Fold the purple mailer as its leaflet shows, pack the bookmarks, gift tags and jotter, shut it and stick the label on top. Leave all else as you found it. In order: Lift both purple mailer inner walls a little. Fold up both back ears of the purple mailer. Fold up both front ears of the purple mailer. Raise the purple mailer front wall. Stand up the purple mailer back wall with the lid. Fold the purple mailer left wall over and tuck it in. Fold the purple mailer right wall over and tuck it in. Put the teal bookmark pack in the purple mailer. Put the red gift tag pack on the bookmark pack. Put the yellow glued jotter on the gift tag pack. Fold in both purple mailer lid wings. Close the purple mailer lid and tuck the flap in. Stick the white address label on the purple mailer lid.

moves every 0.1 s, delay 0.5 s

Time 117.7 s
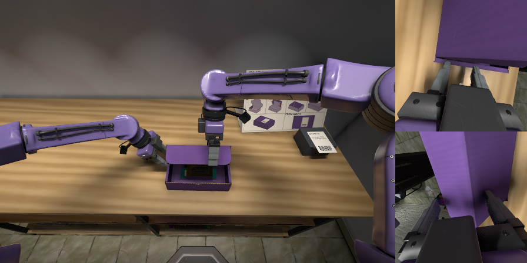C550 R514622324500594465501535594091e580542299 L471651338548588500498501400044e390568286 E500550

R500518501531499499494
R500517502532499500500
R499516502532499500491e477470482
R500515502530500500500e468472483
R500513502526500500492e464477485
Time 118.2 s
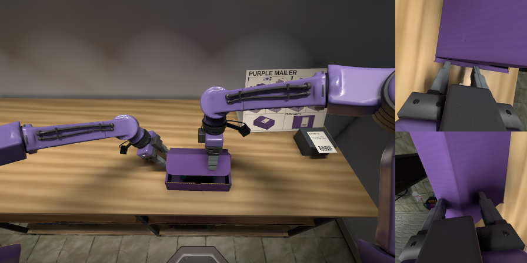C550 R515630324501599485501515599068e582541298 L471652338548588499498501400044e390568286 E500550

R500508502517499500500
R500504501509499500500
hold
hold
hold
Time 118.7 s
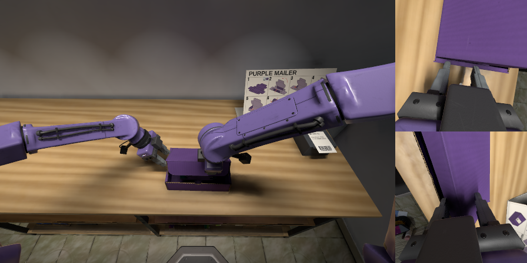C550 R514636324501595532501468595047e576530291 L471652338548588499498501400044e390568286 E500550

hold
R500505501504500500500
R500510499508501500497
R500515496509501499500
R500517494504501499500
R500514492492500499500
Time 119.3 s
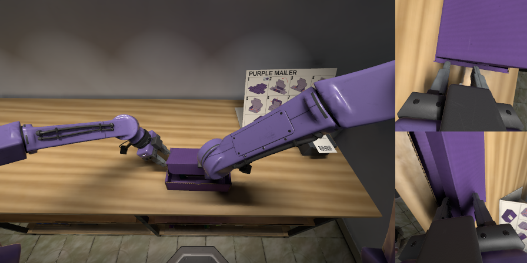C550 R514638324500591542501458591046e569526288 L472652338548588499498501400044e390568286 E500550

R500511491479500500507
R500508490469500501500e539521518
R500508490466500502508e544532524
R500512491470500502500
R500517492476500502500
